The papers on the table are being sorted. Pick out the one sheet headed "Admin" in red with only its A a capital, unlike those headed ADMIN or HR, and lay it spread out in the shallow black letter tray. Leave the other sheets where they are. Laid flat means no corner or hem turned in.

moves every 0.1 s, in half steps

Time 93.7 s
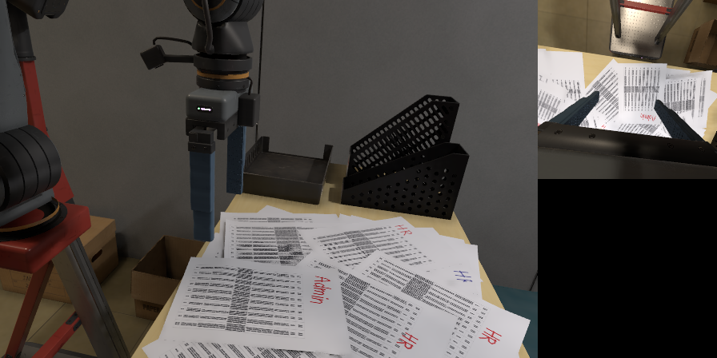C524 R488569367500600500519500598128e393465399

R500500500500500500493
R508504502
R520510507500498500478
R538520513
R552528518500496500480
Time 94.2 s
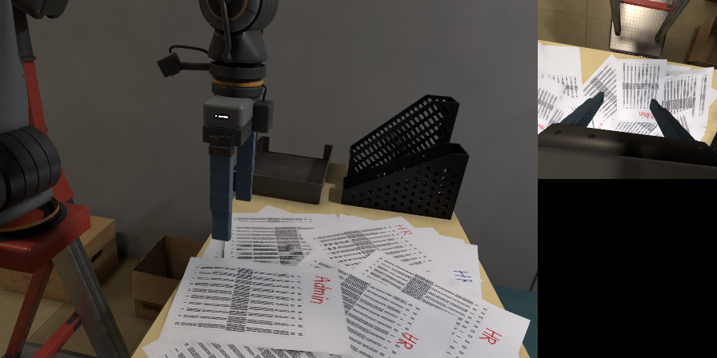C524 R494572368500600499518501598096e398465398

R566540522500494500500
R578548526502494499479
R584556529502492499500
R586560528501490497483
R582566526501492497500
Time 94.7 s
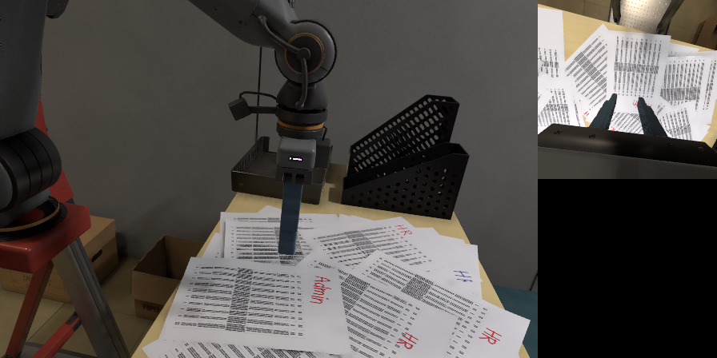C524 R516586375499600500511500599048e421468393

R578570526501492497500
R567570523499492498500
R554568517499494498500
R537562511
R523554507501498497500
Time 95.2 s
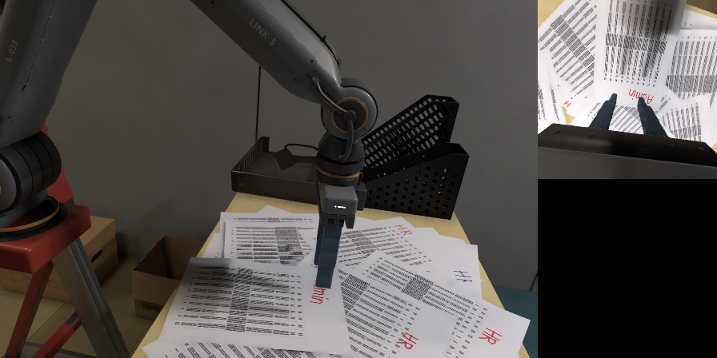C524 R530605380499600499506501600048e442476392

R514544504
R505532501
R501516502
hold
hold
hold
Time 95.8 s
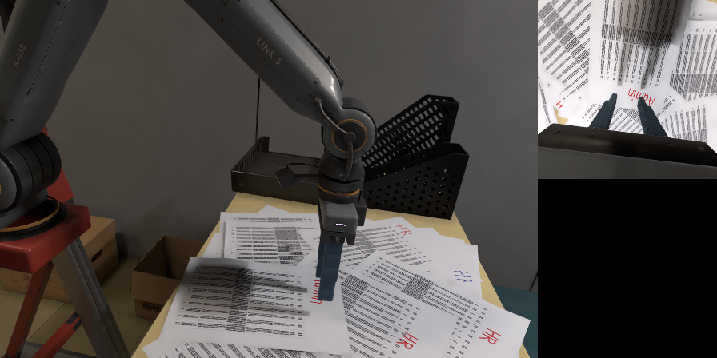C524 R532610380500600500505500600048e446478392

R499508498
R499520498
R499530498
R499534498
R499530498
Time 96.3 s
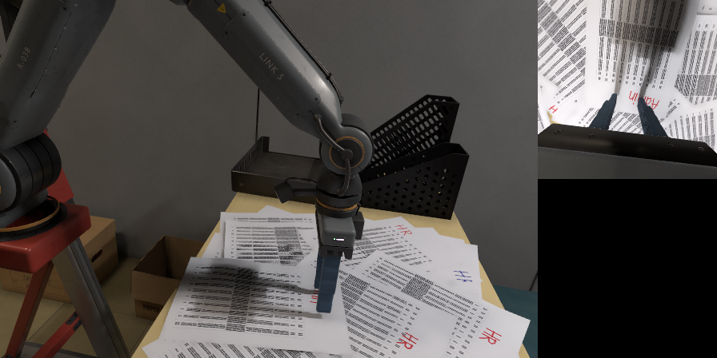C524 R531617380500600500505500600048e449480391

R497522499
R500516500
R500510500
R500506500
R500504500
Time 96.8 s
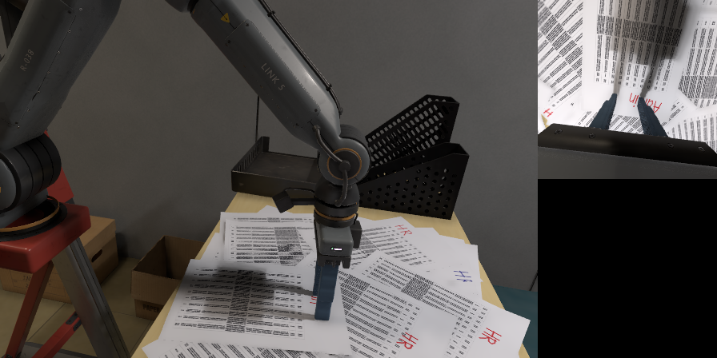C524 R531620380500600500505500600048e451481391

R500506500
R500508500
hold
R500506500
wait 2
R500506500501498502494
hold
R502506499500500500490
R503506501
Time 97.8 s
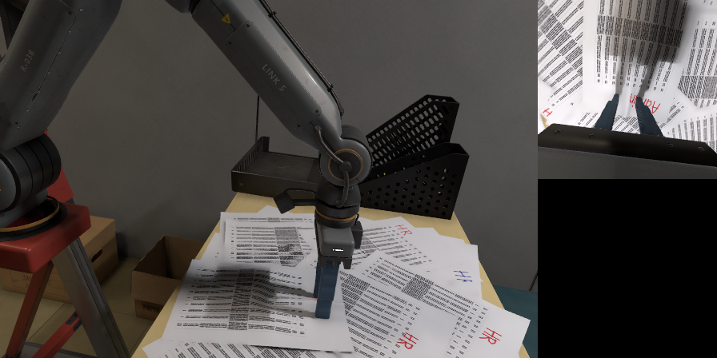C524 R532620380500600500505500600039e452482391

R503506501500500500492
hold
R503506501500500500494
hold
R503506501500500500494
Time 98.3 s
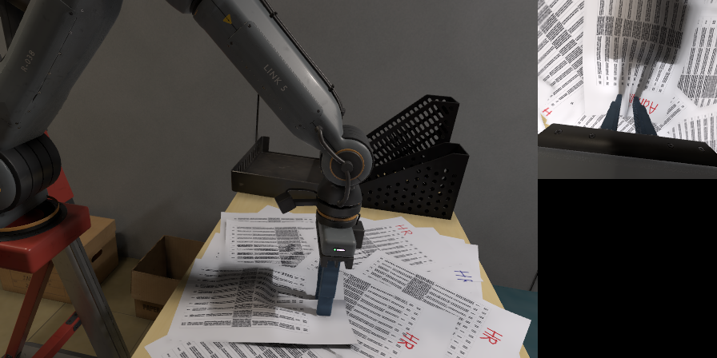C524 R532620380500600500505500600025e452482391

hold
R503506501500500500494
hold
R502506499500500500495
R504506500
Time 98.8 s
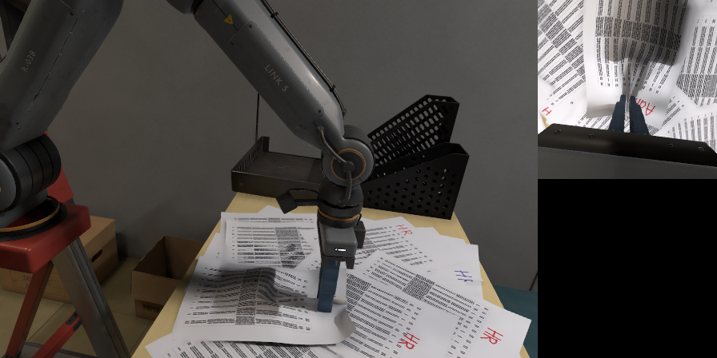C524 R533620380500600500505500600009e452482391

R504506500500500500495
R503506501500500500495
hold
R502506499
hold
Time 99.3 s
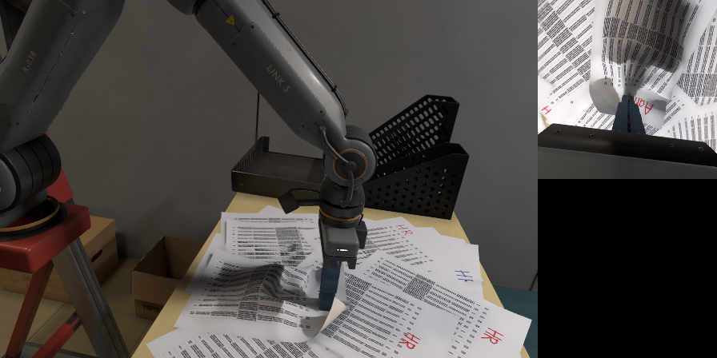C524 R533620380500600500505500600002e453482391

hold
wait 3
R500492500
R500476500
R500452500
R501434502
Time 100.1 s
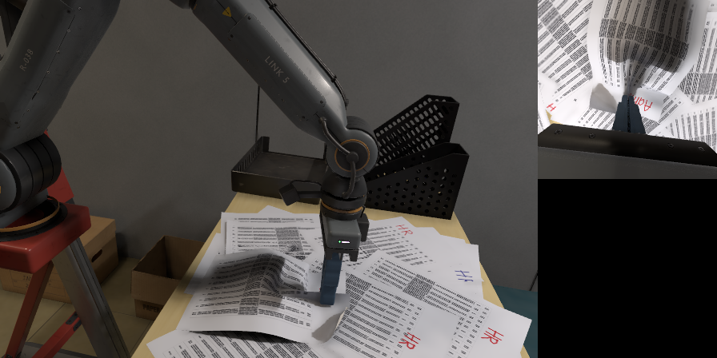C524 R534615380500600500505500600002e450481391

R501414502
R500404504501504502500
R497400515501514502500
R495404531501524502500
R494414552500530500500
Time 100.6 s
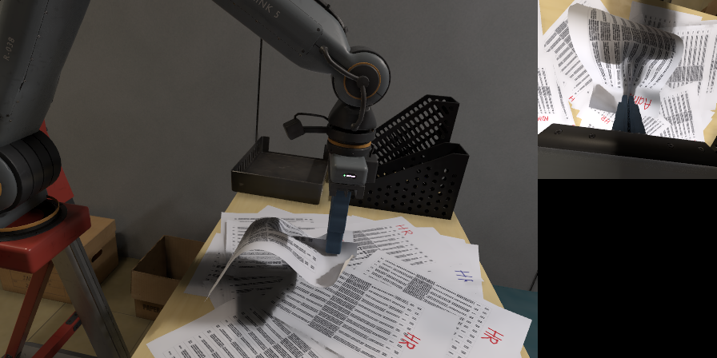C524 R533590383500600500515500599002e438474394

R490430571498534501500
R487450584499536503500
R486470591501536502500
R487484593503536501500
R485494590503536501500
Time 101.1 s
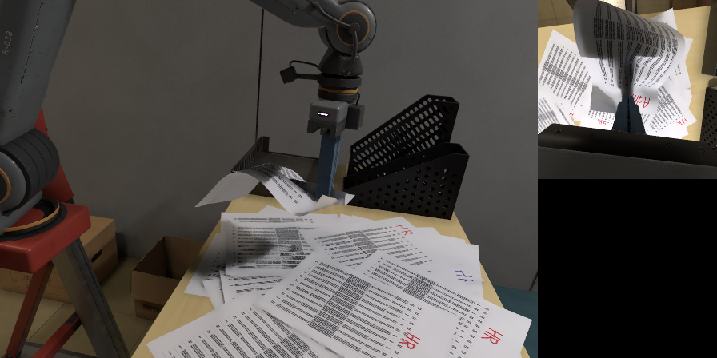C524 R530577406500600499546501589002e431471401

R486500587501536502500
R486504587500538500500
R487506584502538499500
R488504582502536499500
R488506582503536501500
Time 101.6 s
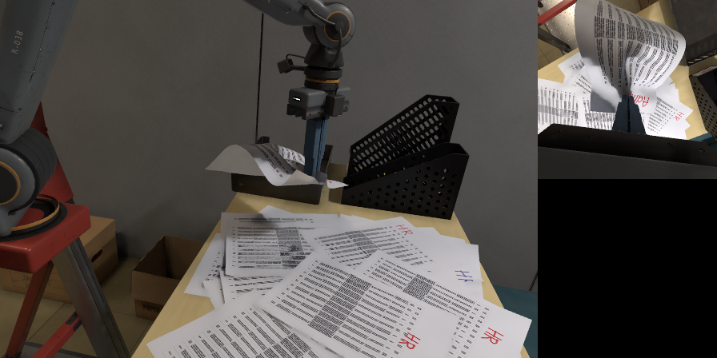C524 R527578429500600499574500567002e431471407

R488506582503536501500
R488504582501536502500
R486504583500536500500
R486506583502536499500
R487504584503538501500
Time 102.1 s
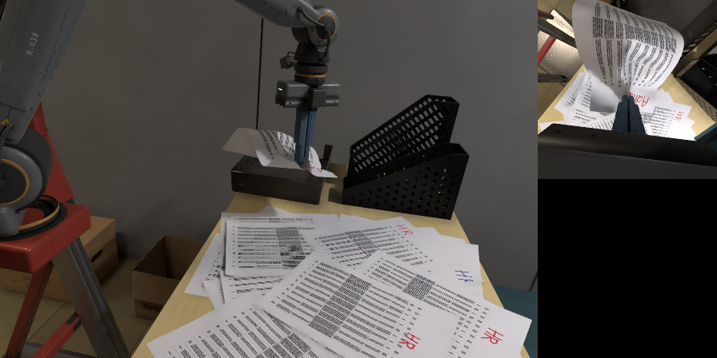C524 R524580452500600499592500538002e432473414

R490506585501536502500
R487506589500536500500
R486506591502536499500
R486504594502536499500
R485506597503536501500
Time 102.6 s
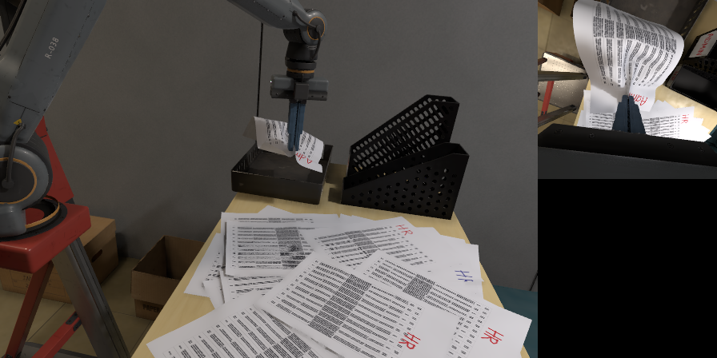C524 R521581476500600499600500505002e436477424

R485506597503534501500
R487506589500528500500
R487504580500524500500
R490504566502518499500
R493502551502512499500
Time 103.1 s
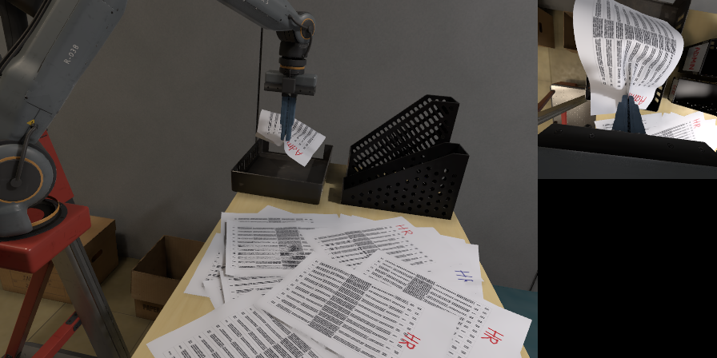C524 R518582499500600499598500479002e440482436

R494502538503508501500
R496502525
R498500513
hold
R500500500
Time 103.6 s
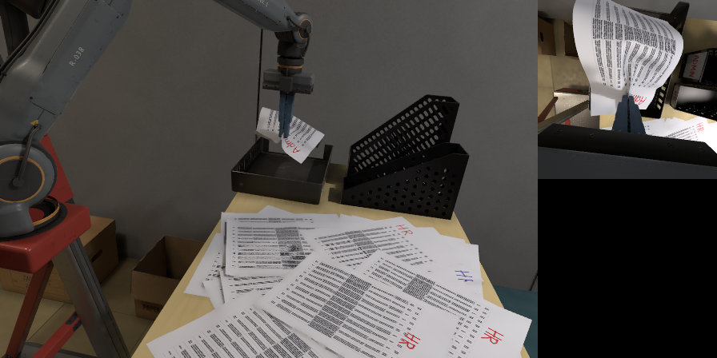C524 R517583505500600500597500476002e440484439

hold
hold
hold
hold
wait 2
R503512494500502500500
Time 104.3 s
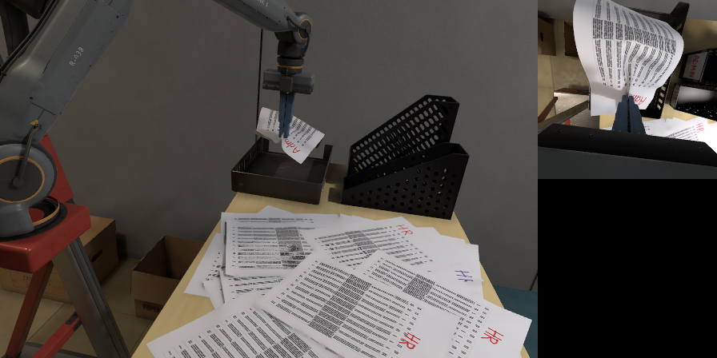C524 R517583505500600500597500476002e440484439

R506528490500504500500
R506546487500506500500
R505558488500506500500
R504564491
R503562494
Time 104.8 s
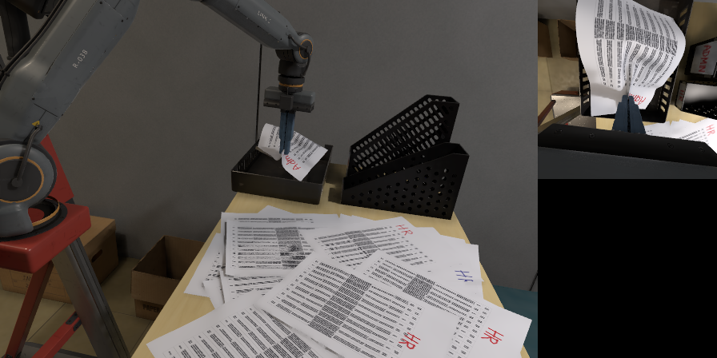C524 R518596502499600500596501472002e443486440

R502562496
R501564497
R500560500
R500556500
R496546498
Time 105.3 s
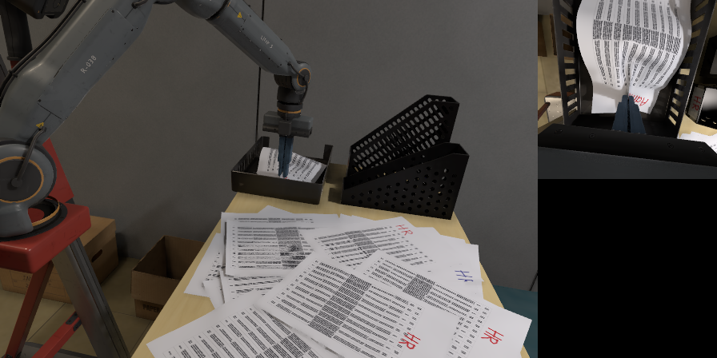C524 R519611502499600500596501472002e448491443

R491538493500496500500
R491526493499494498500
R491520493499496498500
R493514495500496500500
R495510496
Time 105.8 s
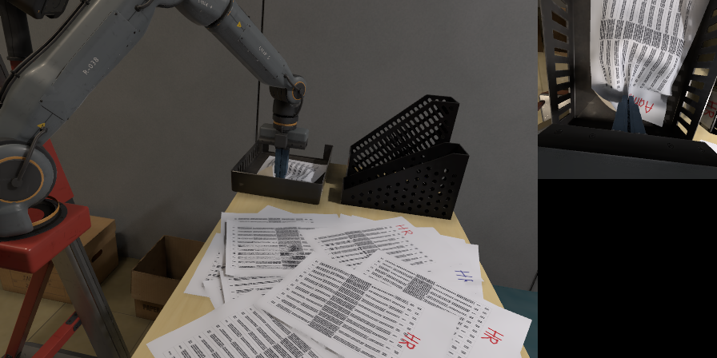C524 R517619501500600500597500476002e448492444

hold
R499506498500500500500
hold
hold
hold
R498506497500500500513
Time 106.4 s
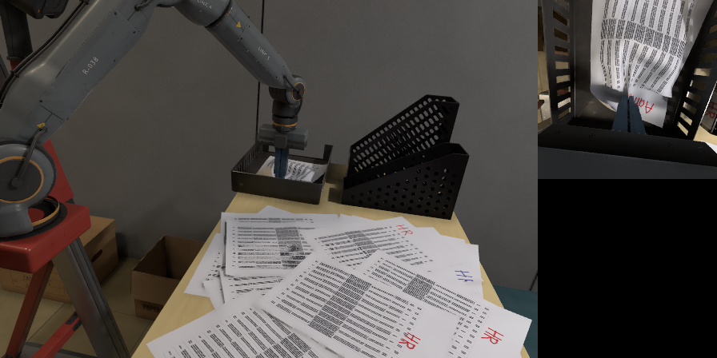C524 R517620500500600500597500476002e448491444

hold
R498506497498500501527
hold
R498506497501502502540
hold
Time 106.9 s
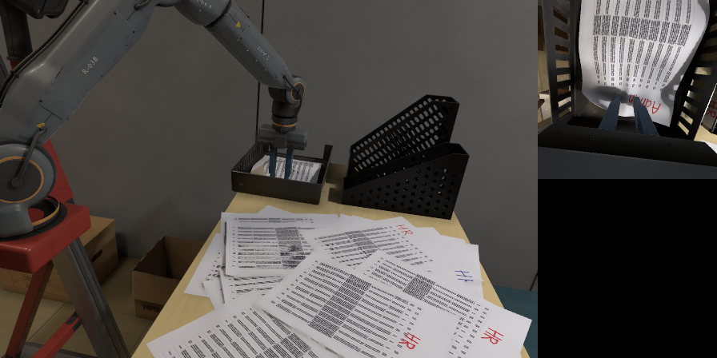C524 R516620500500600500597500477029e448491443

R500506496500500500513
R500506496
R500506496498500501509
R500506496
hold
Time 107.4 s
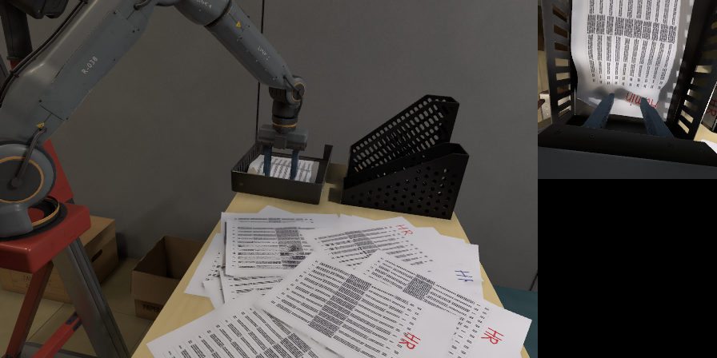C524 R516619499500600500597500476061e448491443

R499506498500500500500
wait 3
R499506498
R499498498
R499484498
R499464498500500500509
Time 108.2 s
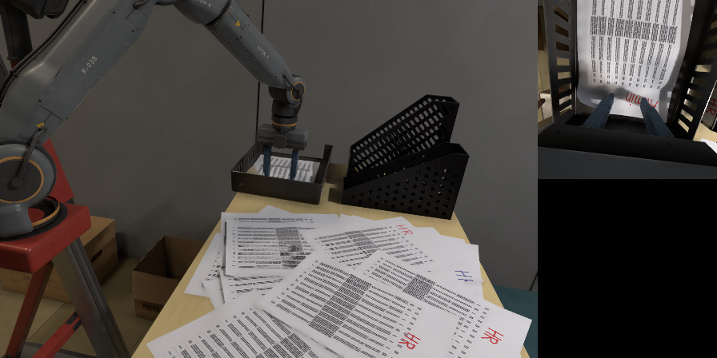C524 R516618499500600500597500476061e448490443

R499442498
R496426498500500500529
R491412493
R486408488500500500540
R480410482500500500526
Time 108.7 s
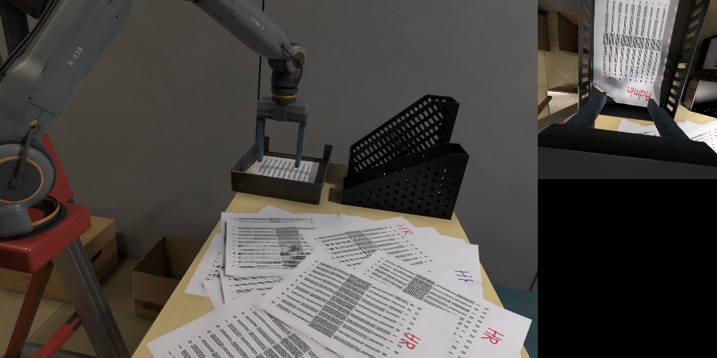C524 R514598497500600500597500476103e440483436

R476420479498500501520
R479432480
R482448485498500501505
R487466489
R491480493
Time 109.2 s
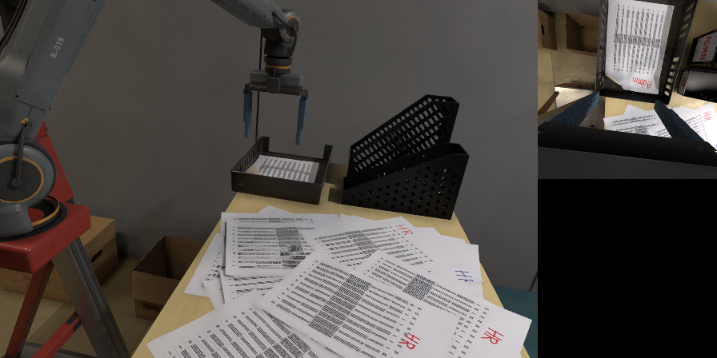C524 R509581493500600500597500476128e432476429

hold
hold
hold
R500504504501496502485
R500508512501490502460
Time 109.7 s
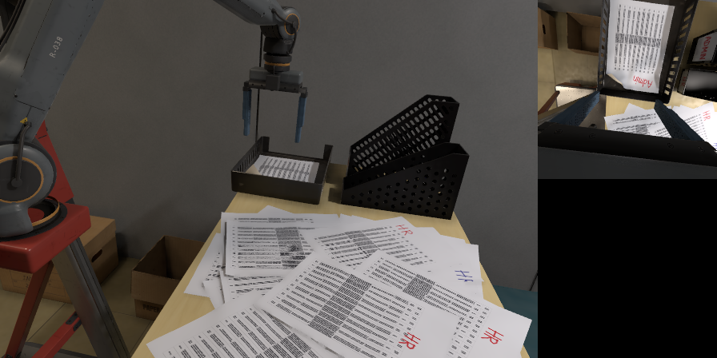C524 R508580493500600500597500478128e432476429

R498514517500484500500
R496516521500480500460
R497518523500474500460
R496520525500468500460
R496520525501466502463
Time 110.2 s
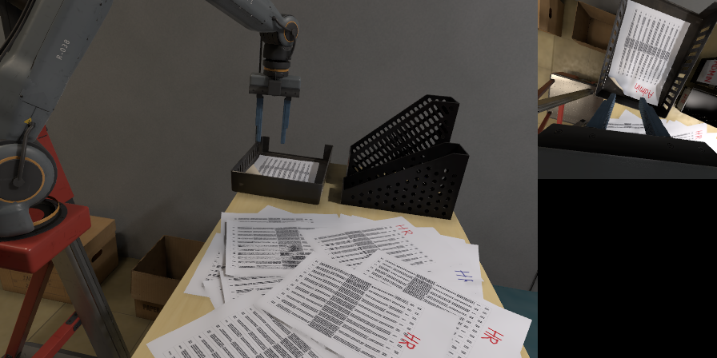C524 R508585499499600499600501499046e434479433

R497520523501466502467
R498520520500466500500
R496520521500466500500
R496520521499466503500
R496520521501466502500
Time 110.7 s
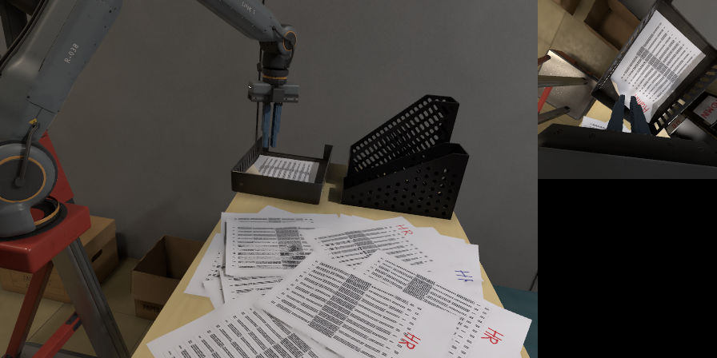C524 R507591505498600499595502531013e437482438

R498522520500466500500
R497524518500464500500
R497526518501464502500
R496528516501466502500
R496534514500470500500
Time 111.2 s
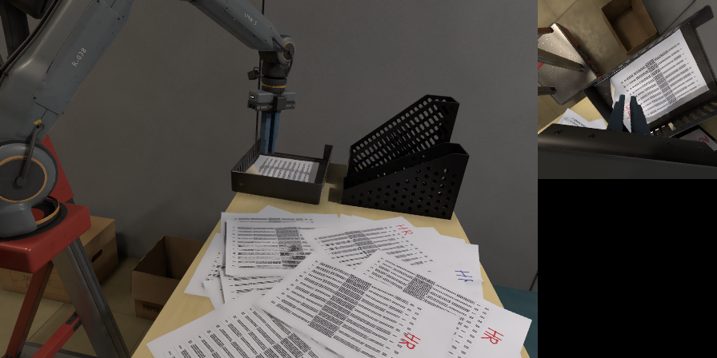C524 R506598510497600498579503561013e439485443

R495538507500472500500
R495550499500482500500
R494560494500494500500
R490558492
R489552490
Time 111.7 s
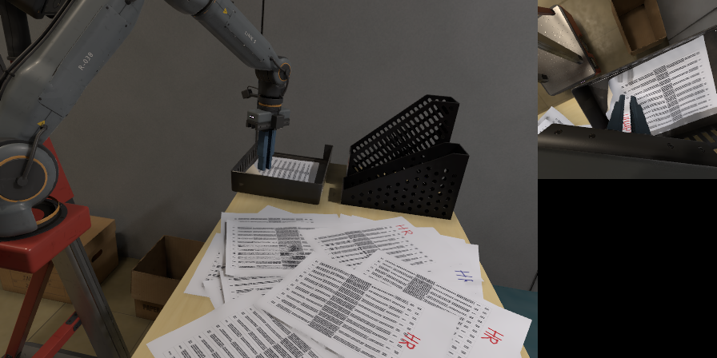C524 R505611510498600497570504571013e442489447

R491540489
R492532491
R494522494
R495516496
R498508497
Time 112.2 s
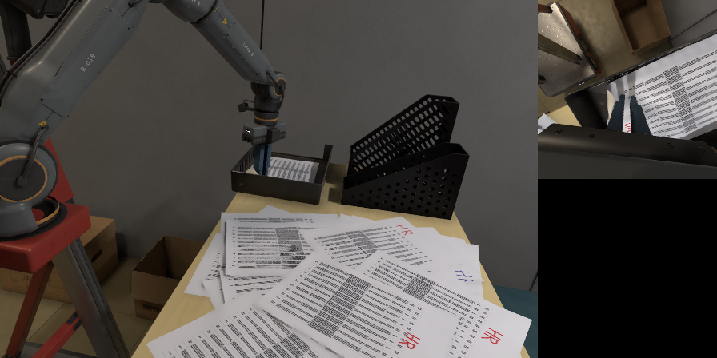C524 R503619508498600498570503571013e443490447

R499504498
hold
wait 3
R499504498498500501509
R498504497
R495504496501500502518
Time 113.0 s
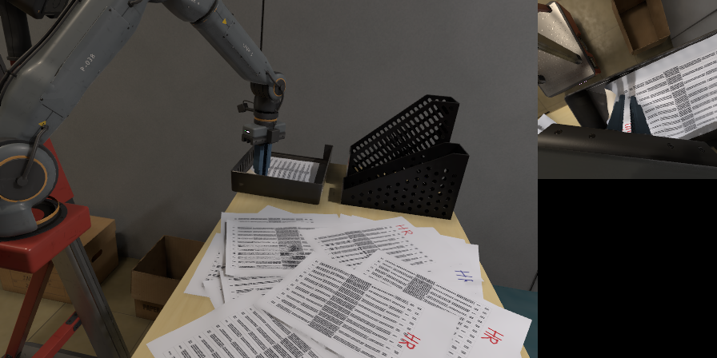C524 R502619508498600498570503571013e442490447

R494506494
R494506494498500501527
R494504494
R494504494498500501510
R493506492
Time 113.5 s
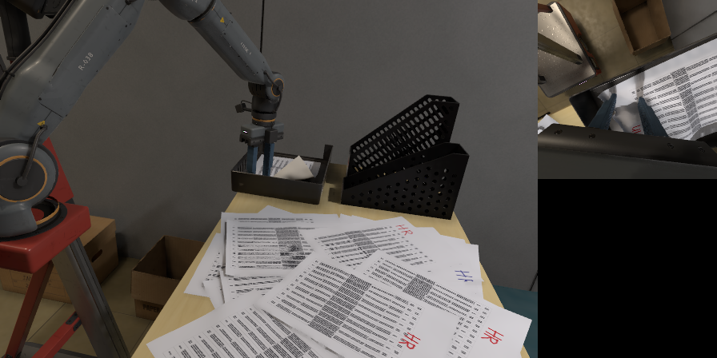C524 R501619506498600498570503571050e442489446

R494506494498500501508
R493506492
R494506494499500503506
R493504492
R493506492498500501504
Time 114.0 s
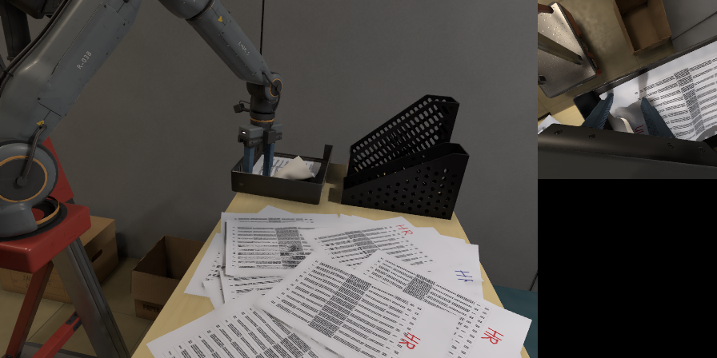C524 R500619505498600498570503571068e441488445

R493506492
R494506494
R494504494
hold
hold
hold
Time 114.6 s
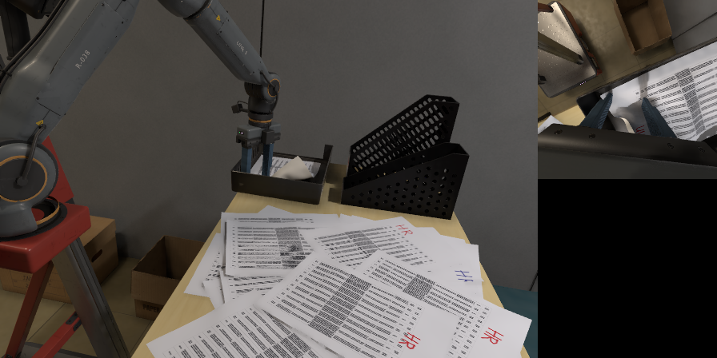C524 R499619504498600498570502571068e440487445

R498502497499506503500
R501500495501510502500
R506500494500518500500
R507500496501524497504
R509500495501528497500
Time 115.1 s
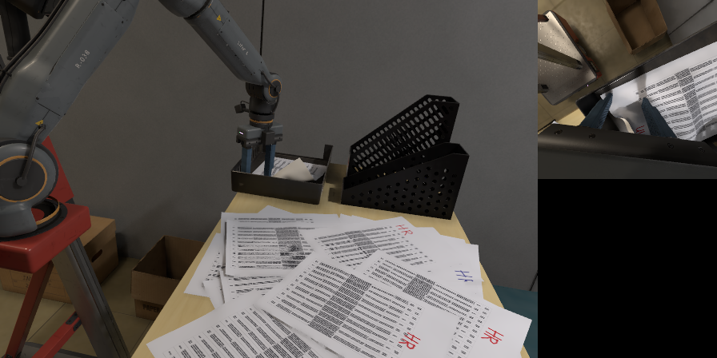C524 R500619503499600499579502561068e440487444

R509500492501532497508
R511500491501534497500
R511500491500534500507
R511500491500534500500
R511500491500534500508
